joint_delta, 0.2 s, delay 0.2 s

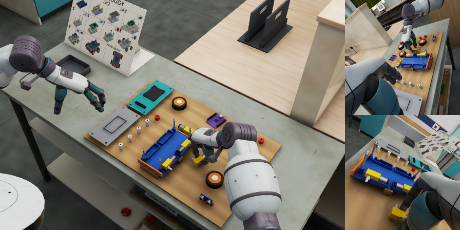R joints 123 44 -76 89 107 -65 -35, 832 -109 808, 0 6 -100, 25 97 5, 3, tips 21 41 153, 24 75 155, 9 54 80. L joints 130 71 -61 121 100 -78 8, 638 261 984, 0 1 -100, -71 70 0, 119, tips 21 14 152, 30 -130 154, 6 -130 154. Torso joints 198. Base. Camera 111 -545 1905, 54 42 -72, 61 -79 0

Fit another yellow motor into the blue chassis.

R531493504503513479520497t501513496i502487496m500501499 L499501500500500501500500 B500500500
